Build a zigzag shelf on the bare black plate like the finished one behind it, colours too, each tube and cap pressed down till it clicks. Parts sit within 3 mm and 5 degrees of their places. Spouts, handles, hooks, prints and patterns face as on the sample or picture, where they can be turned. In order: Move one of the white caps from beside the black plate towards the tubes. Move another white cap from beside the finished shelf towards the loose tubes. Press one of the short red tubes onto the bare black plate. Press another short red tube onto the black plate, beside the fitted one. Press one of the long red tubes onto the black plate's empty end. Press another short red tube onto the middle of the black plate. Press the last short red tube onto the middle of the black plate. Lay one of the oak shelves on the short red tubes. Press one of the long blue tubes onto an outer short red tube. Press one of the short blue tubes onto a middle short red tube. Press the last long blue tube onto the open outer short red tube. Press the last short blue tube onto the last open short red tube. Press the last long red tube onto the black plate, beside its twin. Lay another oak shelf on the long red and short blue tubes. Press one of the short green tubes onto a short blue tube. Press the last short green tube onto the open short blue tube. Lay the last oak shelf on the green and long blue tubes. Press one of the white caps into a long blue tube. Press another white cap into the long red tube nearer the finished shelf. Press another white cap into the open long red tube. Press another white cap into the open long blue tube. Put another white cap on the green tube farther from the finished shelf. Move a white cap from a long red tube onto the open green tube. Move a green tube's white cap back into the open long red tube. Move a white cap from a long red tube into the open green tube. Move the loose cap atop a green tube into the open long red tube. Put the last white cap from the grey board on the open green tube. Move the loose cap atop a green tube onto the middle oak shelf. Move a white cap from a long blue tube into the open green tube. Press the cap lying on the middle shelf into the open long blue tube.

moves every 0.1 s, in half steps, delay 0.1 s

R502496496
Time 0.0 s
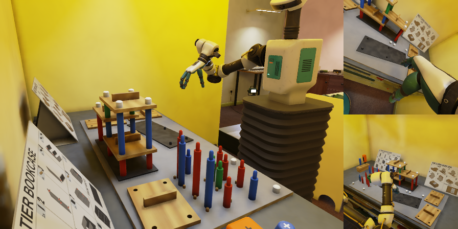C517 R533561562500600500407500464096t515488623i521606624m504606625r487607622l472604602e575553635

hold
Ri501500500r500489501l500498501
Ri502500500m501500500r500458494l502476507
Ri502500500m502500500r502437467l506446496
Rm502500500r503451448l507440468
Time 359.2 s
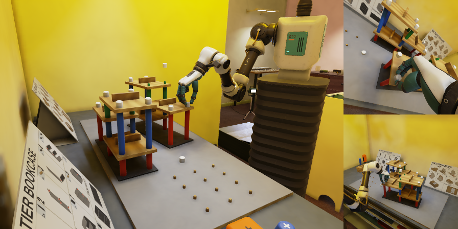C517 R521567501500600499406500465018t515530624i525562625m507563626r490543556l478542551e589566557

R504504502m500502500r500499505l501498505
R504504502t500505500i499496500m500495500r500499509l501499508
R504502500m500495500r500500507
R503502499t500505500i500495500m500495500
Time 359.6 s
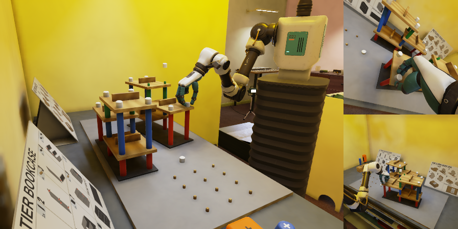C517 R521568501500600499406500465022t515528624i524565625m507566625r490541562l479539556e589566558

Rt500504500i500501500m500495500
Rt500500499i500500499m500499500
Rt501512496i499494498m499495497r500500499l500500499
Rt502522492i498489497m499490495r500500497l500500497
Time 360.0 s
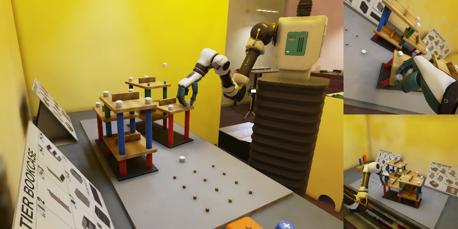C517 R521569501500600500406500465016t515531624i524563625m507561626r490540566l479539560e589566558

Rt502519494i499491498m499491496l501500497
Rt503521492i498490497m500491496r500500497
Rt503521492m500490496r500500497l501501497
Rt503523491i498489496m500489495
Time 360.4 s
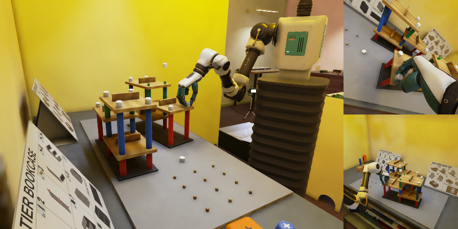C517 R521569501500600500406500465012t515534623i524561625m506560625r490540562l479539557e589566558

R503492499i498488496r500500497l500500498
R503486499t503524491m500488495r500501497l500500498
R503484499t503525489i498487495m499487494l500500498
R503480499t504529487i498486494m499485493r500501498l500501498
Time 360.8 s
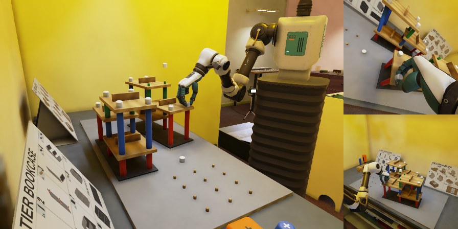C517 R521569501501600500407500465012t515534624i524561625m506561625r490541559l479540553e589566558

Rt504531486i497485494m499485492r500501498l500501498
hold
R504482502t504530486r499501499l500501499
Rr499501499
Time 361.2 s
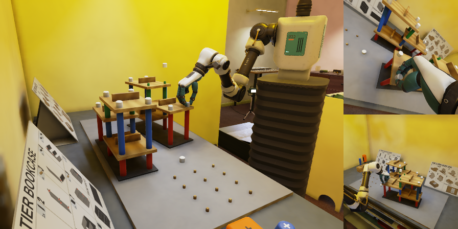C517 R521568501500600500407500465011t515534624i523560625m505560625r490542557l478541551e589566557

hold
hold
R504488500
R504492500
R504494500
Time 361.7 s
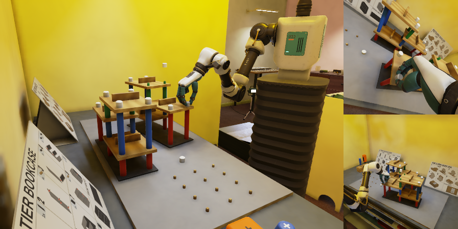C517 R521568501500600500407500464011t515534624i523560625m505560625r490542556l478542551e589566557

R502494501
R502496501
Rt503523491i498489496m500488495
R502496501t501508498i499496499m500496499
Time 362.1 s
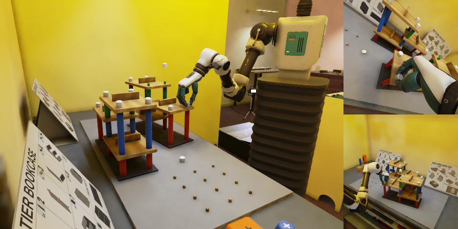C517 R521569501500600499407500464011t515534624i523560625m505560625r490542556l478542551e589566558

Rt500499500i500501500m500501500
Rt500497500i500503500m500503500
R504498502t500496500i500505500m500505500
Rt500492500i500509500m500508500r500500503l500498504
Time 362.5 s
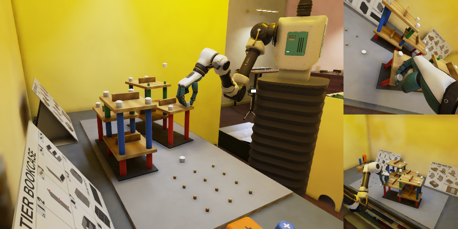C517 R521568501500600499406500465017t515530624i524563625m505563625r490542556l478542551e589566558

Ri500507500m501506500r500499504l500499503
Rt500496500i500503500r500498507l501498505
Rr500500504l501500503
Rr500500503l500500503
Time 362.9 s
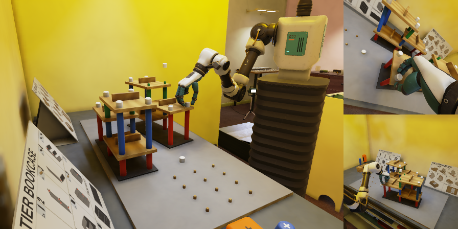C517 R521569501500600499406500465030t514524624i524570625m506569625r490541562l478540556e589566558

Rr500500502l500500502
R503496499r500500502
R503492499r500500502l501500501
R503484499l501500501
R504476500r500499501
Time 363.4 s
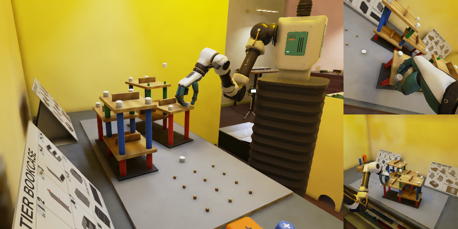C517 R521568501500600500406500465030t514524624i524569625m506569625r490541565l478540558e589566557

R502462501
R499452497
R489452487
R475462475
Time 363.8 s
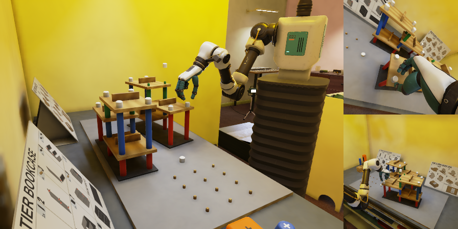C517 R521560501500600499406500465030t514524624i524569625m506569625r490540566l479540559e586564555

R455480461
R440498451
R439508448
R447510454499500502500
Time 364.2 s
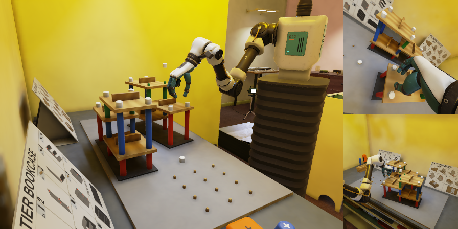C517 R510558492501600500406501465030t514524624i524569625m506569625r490540566l479540559e580557546

R465512468
R482510484
R495506493
hold
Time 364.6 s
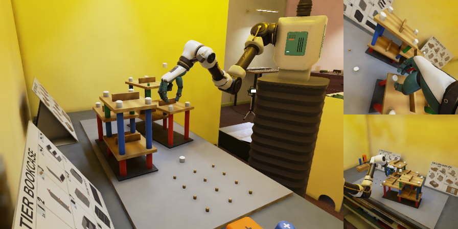C517 R503561486500600500406500465030t514524624i524569625m506569625r490540566l479540559e577553541

hold
hold
R502504501
R502512501
R503520499
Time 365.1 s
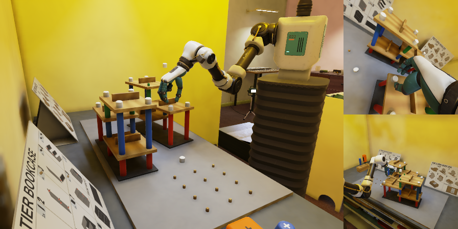C517 R503562486500600499406500465030t514524624i524569625m506569625r490540566l479540559e578553541

R501522498502500501500t501505500i500496500m500495500
R503520499
R502514501t500505500i500496500m500495500
Rt500504500i500496500m500494500
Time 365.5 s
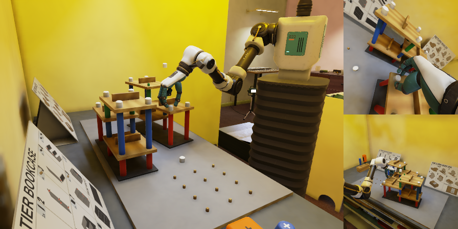C517 R502567486500600500406500465023t515527624i524567625m506566626r490540566l479540559e579554542

Rt500504500i500496500m500495500
Rt500504500i500496500m500494500
R504496500t500499500i500496500m500499499
Ri500496500m500500499
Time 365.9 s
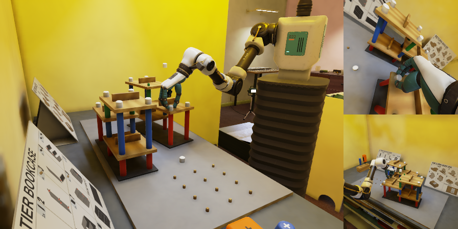C517 R502568486500600500406500465016t515530625i524562625m506561626r490540566l479540559e579554542

Rt501510497i499497499m500494497r500500499
Rt502520494i499493497m499489496r500500497l500500498
Ri499493497m499489496
Ri499492497r500500497l501500497
Rr500500497
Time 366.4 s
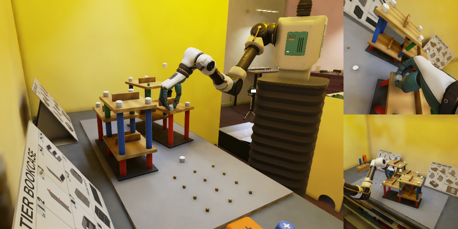C517 R502568486500600500406500465013t515532624i524560625m506560626r490540563l478540557e579555542

Rl501501498
Rr500500497l500500498
hold
R502492501r500501497l500500498
R502490501
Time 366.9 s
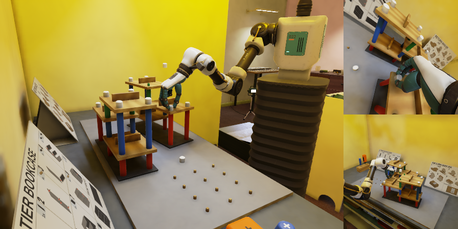C517 R502568486500600500406500465013t515532624i524560625m506560626r490540559l479540554e579555542

R503490499
Rt501520493i498492497m500489495r500501498l500501498
R504490500t501522492i498491497m500487494
Rt502525490i498490496m500486493r500501499
R504492502r500502499l500501500
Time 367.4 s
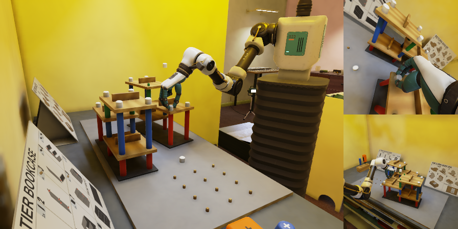C517 R502568486500600500406500465013t515532624i524560625m506560626r490542556l478541551e579554542

Rl500501500
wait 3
R503494499t501513496i499495498m499492497
R503496499t500501500i500499500m500499500
Rt500498500i500502500m500502500
Rt500497500i500504500m500504500
Rt500493499i500509500m500509499r500499502l500499501
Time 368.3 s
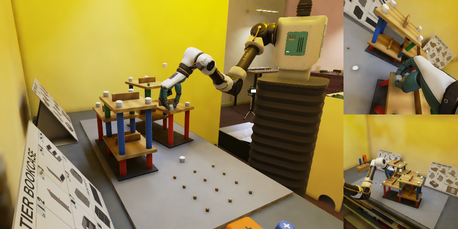C517 R502568486499600500406500465016t515530625i524561625m507562626r490543556l478542551e579554542

R504496502m500509499r500496504l501498505
R504488502t500496500i500504500m499505499r500499505l500499503
R504478502m499500500r500499503l501499505
R500462504r499501504l501499504
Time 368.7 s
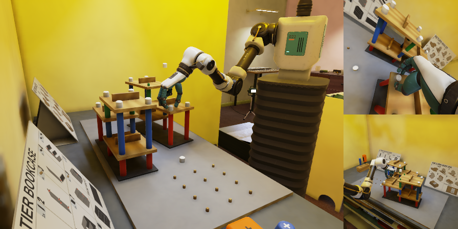C517 R502567486500600500406500465031t515524624i524569625m507571625r490541560l478540554e579554542

R493448510500504500500t500501500
R476440528500510500500r500501503l500499502
R459438544500516500500i499500501r500500502
R446444560500520500500l500500501
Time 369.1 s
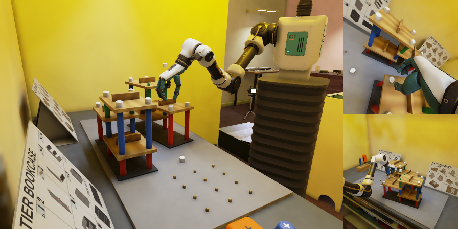C517 R500558488500600500405500468030t515524624i524569625m506569625r490541564l479539559e575550541

R441452566500522500500r500499501
R439458569500524500500r500499501
R438460571502524501500
R440464572502524501500
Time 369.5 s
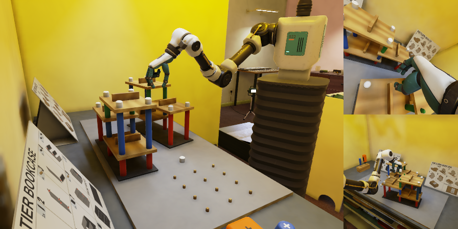C517 R486548502500600500401500483030t515524624i523569626m506569625r490541565l478539559e564543547

R440468572500524500500
R439474577500524500500
R440474579500526500500
R443478579502524501500
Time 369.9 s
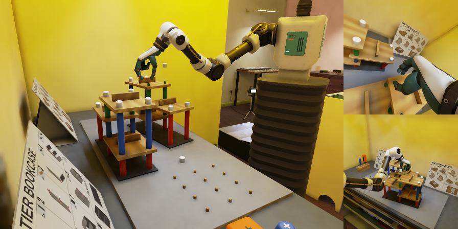C517 R472542518501600500400501501030t515524624i523569626m506569625r490540566l478539560e555535553

R442480580501524503500
R444488581501524503500
R447494583499524502500
R455504573499522502500
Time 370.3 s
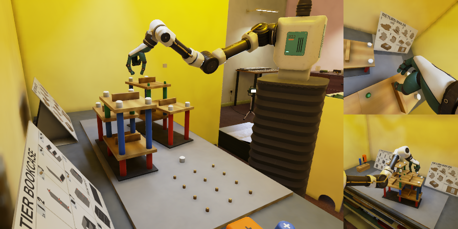C517 R459539534500600501402500519030t515524624i523569626m506569625r490540566l478539560e550527558

R464510560499518502500
R479510541502512501500
R491504527502506501500
R498500512
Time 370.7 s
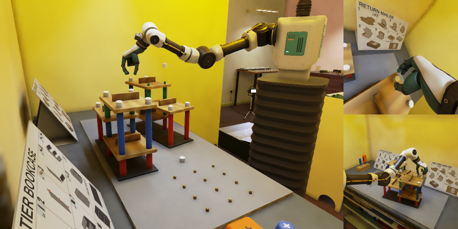C517 R450541547501600500405501532030t515524624i523569626m506569625r490540566l478539560e547521561

R503498504499502502500
R504496500
hold
R504496500
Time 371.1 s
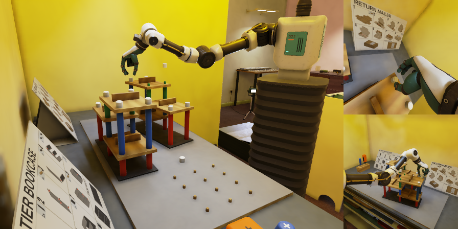C517 R450542549500600500406500533030t515524624i523569626m506569625r490540566l478539560e546521562

R506504501
R507510499
R507516499
R507520499t500504500i500494500m500495500
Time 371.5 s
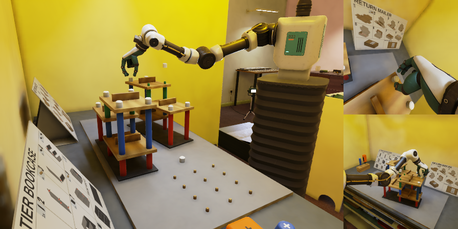C517 R450544549500600500406500533030t515524624i523569626m506569625r490540566l478539560e547522562

R506518501
R505512503t500504500i500493499m500495500
Rt500504500i500493499m500495500
R504498500i500494500m500495500
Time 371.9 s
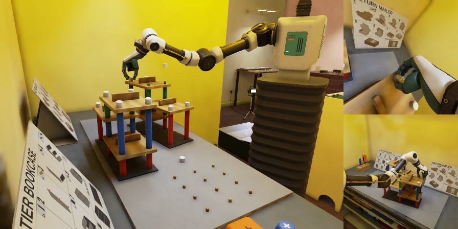C517 R450548549500600500406500533019t515529624i524563625m506564625r490540566l478539560e548525563

Rt500503500i500501500m500495500
Rt500503499i500498499m500498499
Rt501512496i499493497m500494496r500500498l501500498
Rt502520493i498488496m499489495r500500497
Rt501515495i498490497m500491496r500500497l501500497
Rr500500497
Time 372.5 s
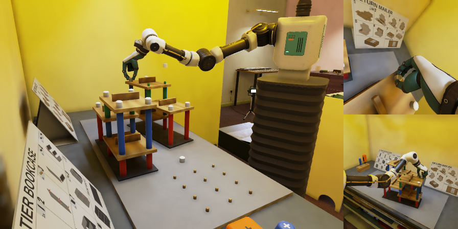C517 R450548549500600500406500533013t516532623i524560625m506561625r490540563l479539558e548525563

Rr500500497l501500497
Rt501517494i498490496m499491496r500500497
Rt501520493i498489496m499489495r500500497l500500498
Rt502522492i498488496m499488495r500501497l500500498
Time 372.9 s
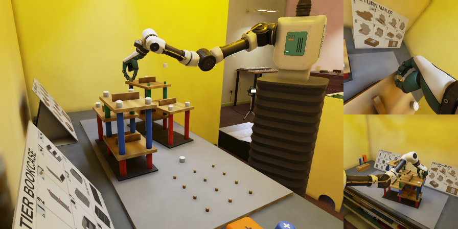C517 R450548549500600500406500533013t516532623i524560625m506561625r490540560l479539554e548525563

Rl500501498
R504492500r500501498
Rl500501499
R503490499
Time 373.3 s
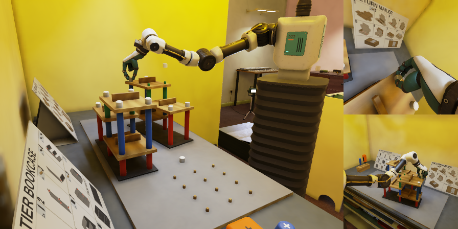C517 R450548549500600500406500533012t516533624i524559625m506561625r490541557l479540552e548525563

R504490500i497488495r500501499l500501499
hold
R506492501
Rr499501499
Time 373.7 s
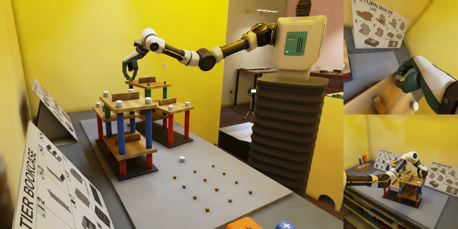C517 R450548549500600500406500533012t515533624i524559625m506561625r490542556l478541551e548524563

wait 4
R506494501t501511497i499494498m500494498
R506498501t500501500i500499500m500499500
Rt500498500i500502500m500502500
Rt500496500i500504500m500504500
R504496500t500493500i500508500m500508500r500499502l500499502
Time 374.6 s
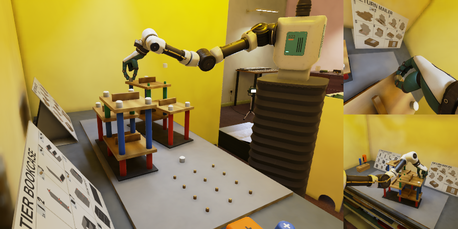C517 R450548549500600500406500533015t515531624i524561626m506562626r490543556l478541551e548525563

Ri500508499m500508499r500498506l501497503
R504486502i500505500m501504499r500499505l501498505
R504478502
R507464504r500500502
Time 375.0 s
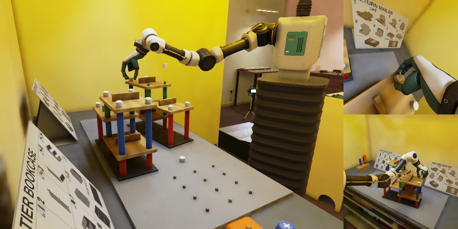C517 R450547549500600500406500533030t515525624i524569625m506570625r490541560l479539555e548524563

R514458507500502500500i500499500r500500502l500500502
R525464517500506500500r500500502
R537480528500510500500r500500502l500500502
R552490543500514500500r500500502
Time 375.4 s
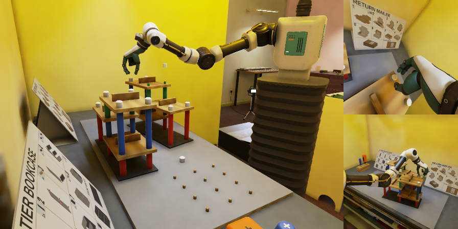C517 R452540550500600500406500535030t515524624i524569625m507570625r490541563l478539557e547523565

R563496551500518500500r500500502l501500502
R564500550500518500500
R556502543500516500500r500499501
R540504528498512499500
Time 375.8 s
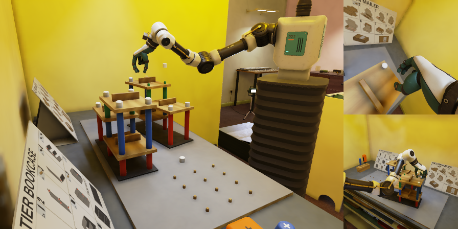C517 R464540560499600500411499546030t515524624i524569625m507570625r490541565l479539560e549530583

R526504516499506497500
R512502507501502498500
hold
hold
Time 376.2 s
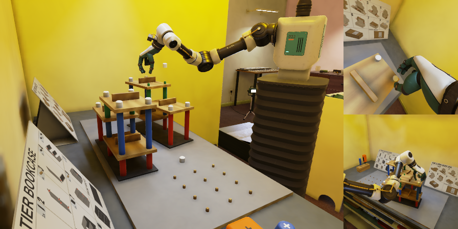C517 R469541564499600500414499551030t515524624i524569625m507570625r490540566l479539560e551529593

hold
R502504501
R501512503500502500500
R501518503
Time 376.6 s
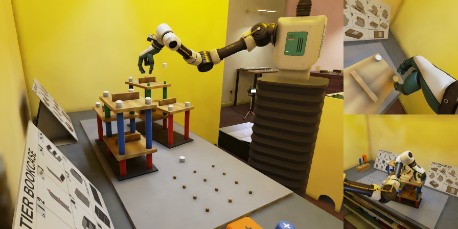C517 R469542564500600500414499551030t515524624i524569625m507570625r490540566l479539560e551529593

R502522501t500504500i500495500m500496500
R502520501499500497500
R502514501t500504500i500495500m500496500
R503504499500500500500t500503500i500495500m500496500
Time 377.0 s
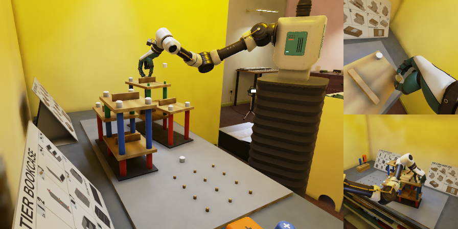C517 R469547565501600500414500552024t515527624i524565625m507567625r490540566l479539560e552531594

Rt500503500i500495500m500496500
R503496499t500503500i500495500m500496500
Rt500501500i500499499m500496500
Rt500499500i499500499m500496500
